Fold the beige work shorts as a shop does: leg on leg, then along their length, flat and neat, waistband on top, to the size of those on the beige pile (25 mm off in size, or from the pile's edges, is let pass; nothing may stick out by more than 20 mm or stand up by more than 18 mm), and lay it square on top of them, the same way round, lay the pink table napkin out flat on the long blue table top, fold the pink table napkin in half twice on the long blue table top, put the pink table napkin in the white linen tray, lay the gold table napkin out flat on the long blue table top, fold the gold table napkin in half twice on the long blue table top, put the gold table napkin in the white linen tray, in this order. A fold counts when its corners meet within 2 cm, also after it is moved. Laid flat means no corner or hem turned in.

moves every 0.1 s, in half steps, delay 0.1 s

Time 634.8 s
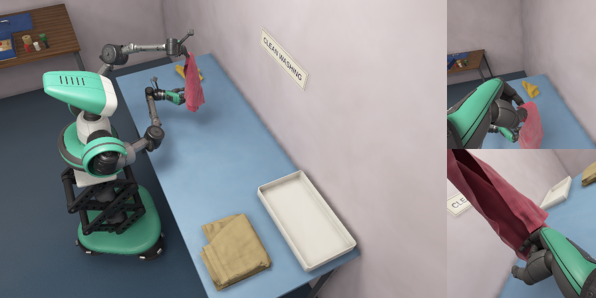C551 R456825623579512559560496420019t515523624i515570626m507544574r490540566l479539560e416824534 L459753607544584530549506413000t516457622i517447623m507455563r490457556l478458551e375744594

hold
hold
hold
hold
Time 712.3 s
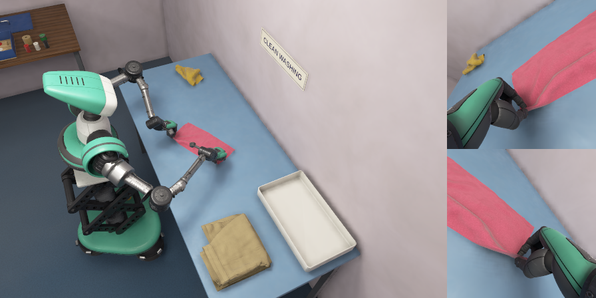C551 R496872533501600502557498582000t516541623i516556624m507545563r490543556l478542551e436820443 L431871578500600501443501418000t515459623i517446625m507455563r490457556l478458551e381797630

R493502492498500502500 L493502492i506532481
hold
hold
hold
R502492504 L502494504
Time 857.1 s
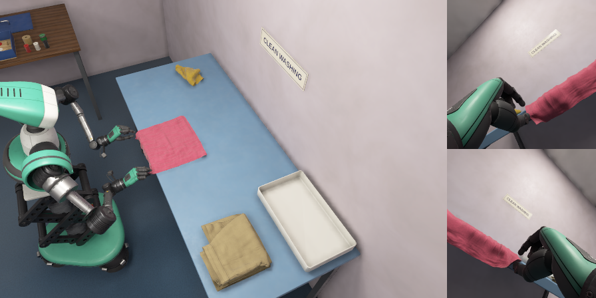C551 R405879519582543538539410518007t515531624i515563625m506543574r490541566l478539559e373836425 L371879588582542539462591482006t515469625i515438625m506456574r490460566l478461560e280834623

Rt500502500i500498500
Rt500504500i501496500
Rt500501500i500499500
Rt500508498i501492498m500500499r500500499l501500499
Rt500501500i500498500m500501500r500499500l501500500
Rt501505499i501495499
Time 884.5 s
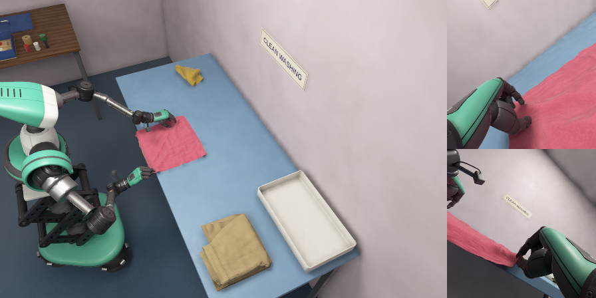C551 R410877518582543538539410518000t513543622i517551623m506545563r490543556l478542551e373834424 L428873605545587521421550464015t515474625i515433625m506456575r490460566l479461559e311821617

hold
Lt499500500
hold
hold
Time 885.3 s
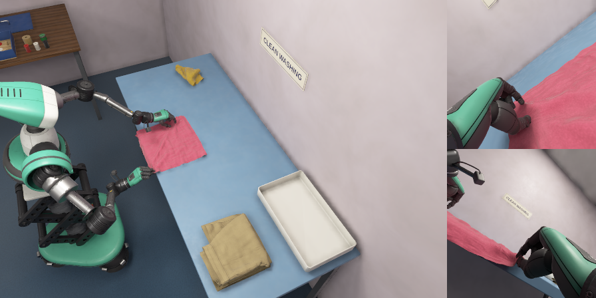C551 R410877518582543538539410518000t513543622i517551623m506545563r490543556l478542551e373834424 L428873605545587521421550464014t515473624i515433625m506456575r490460566l479461559e311822617

L502476504502500494500
L503472508502500494500t501500500
L511476519504500494500
L522488531
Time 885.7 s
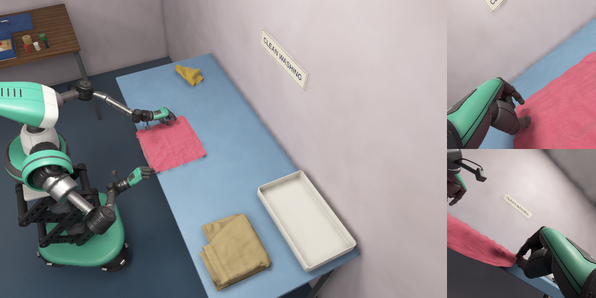C551 R410877518582543538539410518000t513543622i517551623m506545563r490543556l478542551e373834424 L429869606548585522423553464014t515474625i515433625m506456575r490460566l479461559e310821618

L528496536
L532498536500500498500
L532500536e521494487
L532500536
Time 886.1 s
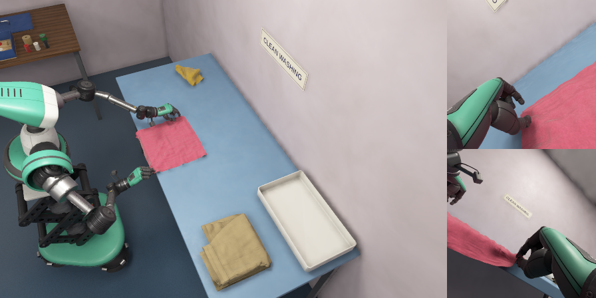C551 R410877518582543538539410518000t513543622i517551623m506545563r490543556l478542551e373834424 L435868613549584523424554465014t515474625i515433625m506456575r490460566l479461559e312820617

L532500534
L532508530
L528514524
L521522517
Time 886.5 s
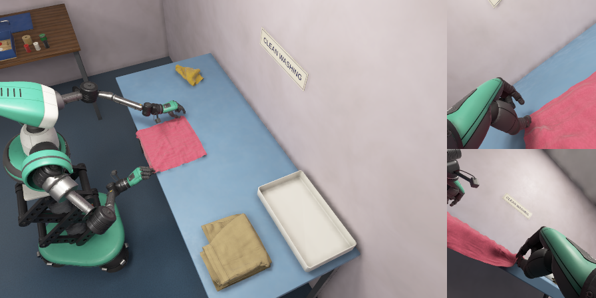C551 R410877518582543538539410518000t513543622i517551623m506545563r490543556l478542551e373834424 L443869620550584523424555465014t515474625i515433625m506456575r490460566l479461559e317820613

L511522509
L504516504
L502508502
hold
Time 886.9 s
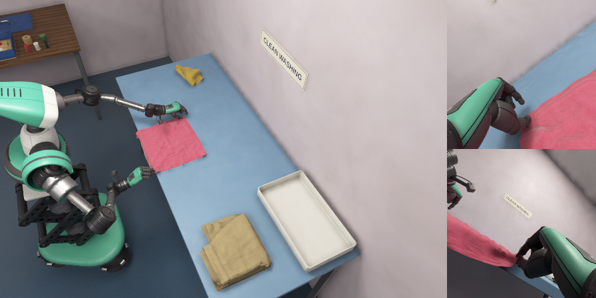C551 R410877518582543538539410518000t513543622i517551623m506545563r490543556l478542551e373834425 L445873622550584523424555465014t515474625i515433625m506456575r490460566l479461559e320822609

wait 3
L500502500
L500504500
hold
L500504500t499502500
L500504500
Lt499503500
L500504500
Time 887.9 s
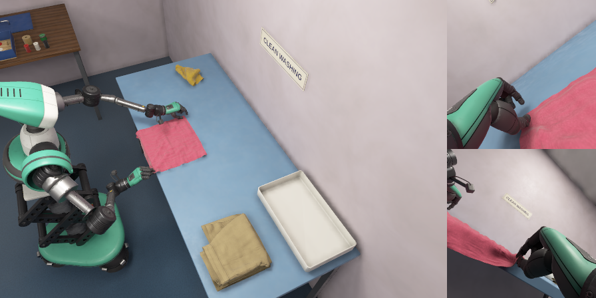C551 R410877518582543538539410518000t513543622i517551623m506545563r490543556l478542551e373834424 L445874622550584523424555465012t515472624i515433625m506456575r490460566l479461559e321823609

Lt500504501
hold
Lt500505501
L502504502
L508504503t500506501
L514504507
L517504509t500506501
L515506509
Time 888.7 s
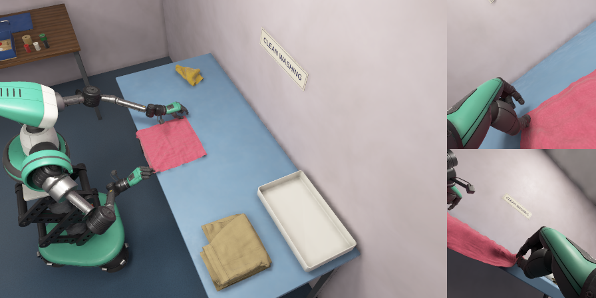C551 R410877518582543538539410518000t513543622i517551623m506545563r490543556l478542551e373834425 L446873623550584523424555465013t515472624i515433625m506456575r490460566l479461559e322823607

L514506507
L515504509
L517504509t499506502
L512506507
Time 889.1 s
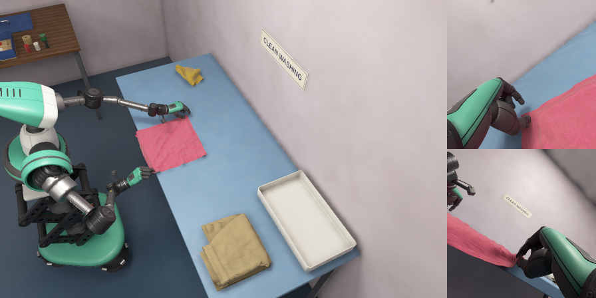C551 R410877518582543538539410518000t513543622i517551623m506545563r490543556l478542551e373834425 L449873624550584523424555465014t515473624i515433625m506456575r490460566l479461559e325823604

L506506504
Lt500506501
hold
hold
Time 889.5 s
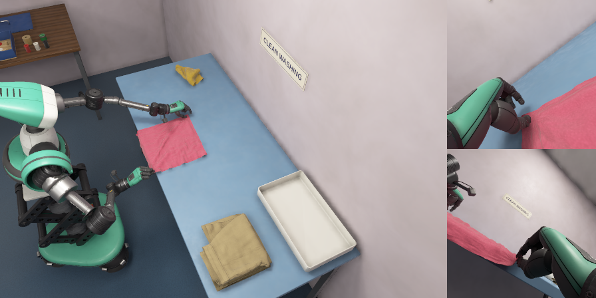C551 R410877518582543538539410518000t513543622i517551623m506545563r490543556l478542551e373834425 L451873625550584523424555465014t515473625i515433625m506456575r490460566l479461559e327822602

Lt500507500
Lt500506500
L500500502t500507500i500499500
L498490502t500508501
L490476499t500508501i500498500
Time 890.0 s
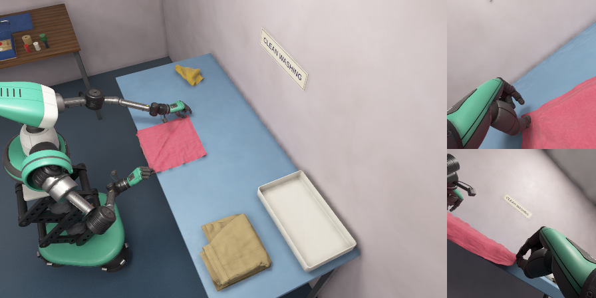C551 R410877518582543538539410518000t513543622i517551623m506545563r490543556l478542551e373834424 L451873625550584523424555465015t515474624i515433625m506456575r490460566l479461559e327822602

R500498500 L479464491
L463464482502500500500t500498500i499498500
L448476475504500496500t500496499
L438486472504500494500i500498500e441504550
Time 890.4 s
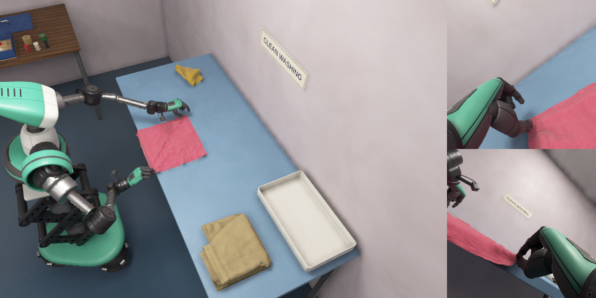C551 R410877518582543538539410518000t513543622i517551623m506545563r490543556l478542551e373834424 L447867623550583523424555465023t515481625i515431625m506456575r490460566l479461559e321820609

R498500500 L436494470503500492500i500499500e443504544
L436494470503500492500i500498500
L436498468502500494500
L436498468502500496500t500501500
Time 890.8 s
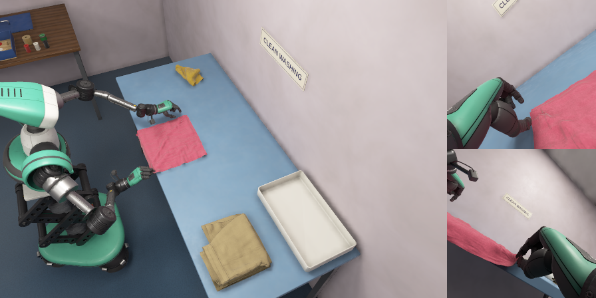C551 R410877518582543538539410518000t513543622i517551623m506545563r490543556l478542551e373834424 L435865618554580526427560466020t515478624i515430625m506456575r490460566l479461559e309821619

R498500498 L436498468502500496500
L436498470502500494500i500499500e453500519
L436500470502500494500e455498517
R498500500 L436498468504500496500t500501500i500499500e457500515
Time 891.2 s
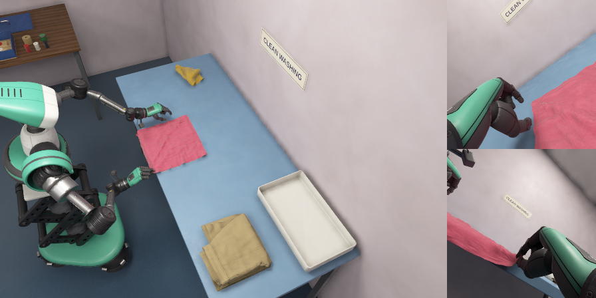C551 R410877518582543538539410518000t513543622i517551623m506545563r490543556l478542551e373834424 L420864611557577527430563467021t515478624i515428625m506456575r490460566l479461559e299823623

L436502468504500496500e459504513
R498500500 L436500470504500496500t500502500i500499500e457502513
R498500498 L436500470502500494500t500501500e459502511
L436500468502500494500t500502500i500498500e460502509
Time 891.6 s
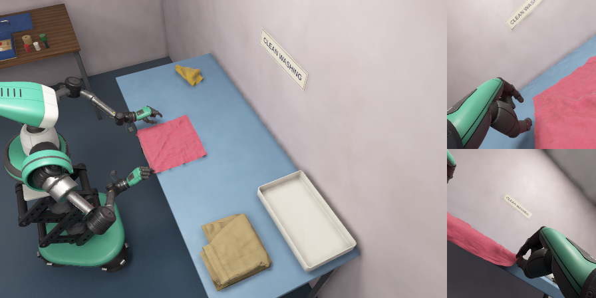C551 R410877518582543538539410518000t513543622i517551623m506545563r490543556l478542551e373834424 L406864604560575529432567469022t515479624i515427625m506456575r490460566l479461559e290823626

R498500498 L436502468504500494500t500501500i500499500e462504506
R498500498 L436502468505500490500t500502500i500499500e464506502
R496500498 L436508468507500488500t500501500e466510500
R496500498 L436510468507502484500t501502500i500499500e470514498
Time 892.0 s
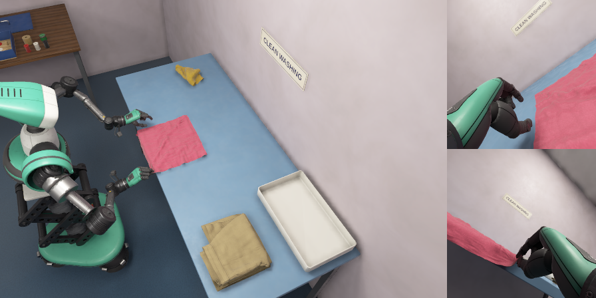C551 R409877518582543538539410518000t513543622i517551623m506545563r490543556l478542551e373834424 L393864598564570531436571470025t515481624i515426626m506456575r490460566l479461559e282824628

R496502498 L436518468509502483500t501500500e472518496
R496500498 L438522470509500481500t500502500i500498500e478524493
R496500498 L440526472511500479500t500501500i500499500e485526489
R494502496 L448536475511500477500t500502500i500498500
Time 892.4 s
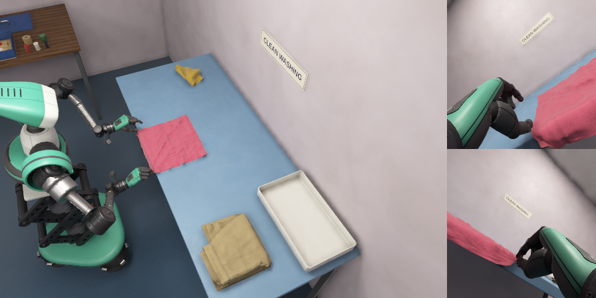C551 R408877518582543538539410518000t513543622i517551623m506545563r490543556l478542551e373834424 L379866592573560534446580475026t515482624i515425626m506456575r490460566l479461559e275827627

L461542481511500477500
R496502498 L471550484509500479500
R496502498 L481552489509500483500
R496500498 L490546495507500488500
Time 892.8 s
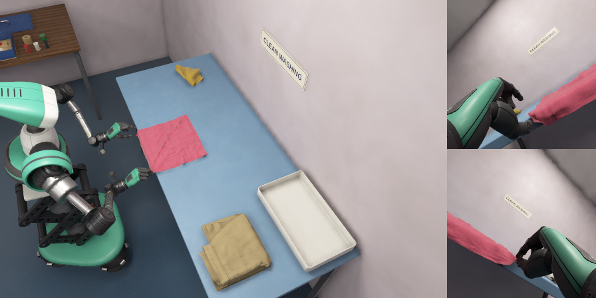C551 R407878517582543538539410518000t513543622i517551623m506545563r490543556l478542551e373835424 L371873588580547538458589481029t515483624i515423626m506456575r490460566l479461559e275834623

L494534498503500492500
R498500500 L498520498502500496500
hold
hold
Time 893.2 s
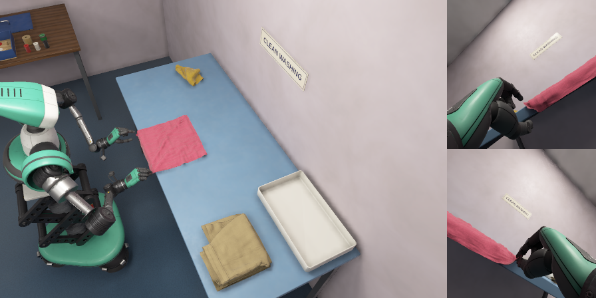C551 R407878517582543538539410518000t513543622i517551623m506545563r490543556l478542551e372835423 L369881587584538539466593484029t515483624i515423626m506456575r490460566l479461559e277840620

hold
L502500502
L506500502
L512500503
L516498505500500498500
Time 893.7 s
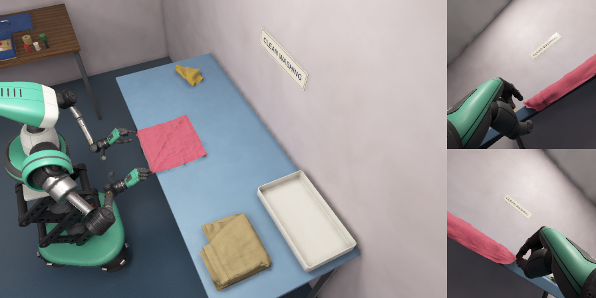C551 R407878517582543538539410518000t513543622i517551623m506545563r490543556l478542551e372835424 L370882587584538540466593484029t515483624i515423626m506456575r490460566l479461559e277840620

L520498507
L522500507
L525500508502500498500e518498499
L524500506
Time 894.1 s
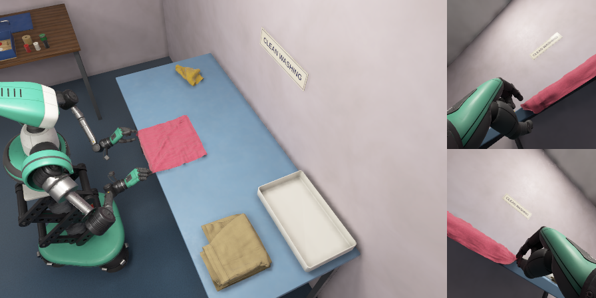C551 R407878517582543538539410518000t513543622i517551623m506545563r490543556l478542551e372835424 L374882588584537540467593484029t515483624i515423626m506456575r490460566l479461559e279840619

L522498507
L520498507500502498500t500497500i500503500
L514492505t500496500i500504500
L506486502500500498500t501487499i501512498m500500497r500500498l500500498
